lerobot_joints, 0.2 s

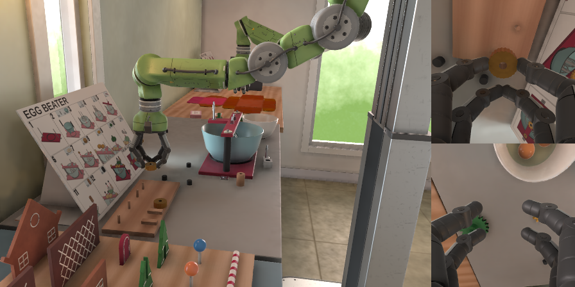R joints 37 -24 76 55 129 137 10, 394 -432 1007, 0 0 -100, 15 99 0, 43, tips 19 -30 146, 18 29 147, -18 30 147, -18 -30 147. L joints 1 17 31 42 145 108 -23, 586 208 894, 1 0 -100, 98 22 1, 25, tips 18 20 146, 18 -21 146, -18 -5 146, -18 5 146. Torso joints 846. Base. Camera 265 1153 1269, 14 -94 -31, -99 -15 3
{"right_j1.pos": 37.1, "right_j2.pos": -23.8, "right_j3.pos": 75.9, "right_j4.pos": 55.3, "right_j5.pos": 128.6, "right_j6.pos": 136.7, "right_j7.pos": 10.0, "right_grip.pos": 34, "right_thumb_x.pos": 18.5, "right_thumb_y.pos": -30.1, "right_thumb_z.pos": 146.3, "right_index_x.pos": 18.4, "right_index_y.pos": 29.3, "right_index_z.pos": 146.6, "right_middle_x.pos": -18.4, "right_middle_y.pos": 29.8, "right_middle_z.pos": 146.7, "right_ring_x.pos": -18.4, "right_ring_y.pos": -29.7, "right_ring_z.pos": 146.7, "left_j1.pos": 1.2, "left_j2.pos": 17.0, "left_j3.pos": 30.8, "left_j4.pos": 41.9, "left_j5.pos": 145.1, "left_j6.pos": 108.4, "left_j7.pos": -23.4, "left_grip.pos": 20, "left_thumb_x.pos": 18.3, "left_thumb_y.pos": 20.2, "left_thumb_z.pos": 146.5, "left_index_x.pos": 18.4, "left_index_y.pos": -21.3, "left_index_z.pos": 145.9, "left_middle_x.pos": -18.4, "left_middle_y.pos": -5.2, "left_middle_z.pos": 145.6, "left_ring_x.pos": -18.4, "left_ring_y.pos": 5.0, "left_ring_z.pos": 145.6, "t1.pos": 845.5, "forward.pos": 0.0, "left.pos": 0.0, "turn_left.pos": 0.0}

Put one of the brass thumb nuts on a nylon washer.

{"right_j1.pos": 37.1, "right_j2.pos": -23.8, "right_j3.pos": 75.9, "right_j4.pos": 55.3, "right_j5.pos": 128.6, "right_j6.pos": 136.7, "right_j7.pos": 10.1, "right_grip.pos": 35, "right_thumb_x.pos": 18.5, "right_thumb_y.pos": -30.2, "right_thumb_z.pos": 146.3, "right_index_x.pos": 18.4, "right_index_y.pos": 28.9, "right_index_z.pos": 146.3, "right_middle_x.pos": -18.4, "right_middle_y.pos": 29.8, "right_middle_z.pos": 146.5, "right_ring_x.pos": -18.4, "right_ring_y.pos": -29.8, "right_ring_z.pos": 146.6, "left_j1.pos": 0.8, "left_j2.pos": 14.3, "left_j3.pos": 31.4, "left_j4.pos": 46.8, "left_j5.pos": 143.1, "left_j6.pos": 113.1, "left_j7.pos": 0.7, "left_grip.pos": 8, "left_thumb_x.pos": 18.3, "left_thumb_y.pos": 2.3, "left_thumb_z.pos": 139.4, "left_index_x.pos": 18.4, "left_index_y.pos": 3.1, "left_index_z.pos": 136.2, "left_middle_x.pos": -18.4, "left_middle_y.pos": 17.6, "left_middle_z.pos": 132.8, "left_ring_x.pos": -18.4, "left_ring_y.pos": -16.6, "left_ring_z.pos": 133.0, "t1.pos": 845.6, "forward.pos": 0.0, "left.pos": 0.0, "turn_left.pos": 0.0}
